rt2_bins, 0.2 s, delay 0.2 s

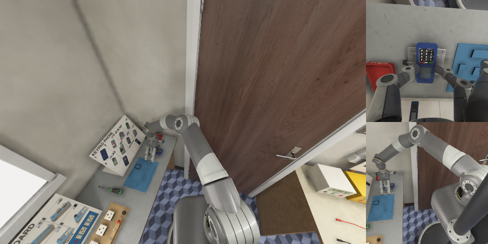R 625 370 58, 0 0 -100, -95 30 0, 35, tips 0 -30 176, 30 124 158, 0 28 178, -30 120 162. Base. Camera 21 153 1000, 70 -3 -71, -5 -100 0

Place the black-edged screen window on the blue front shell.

0 128 128 129 128 128 128 195 128 128 128 128 128 128 128 128 128 128 128 128 128 128 128
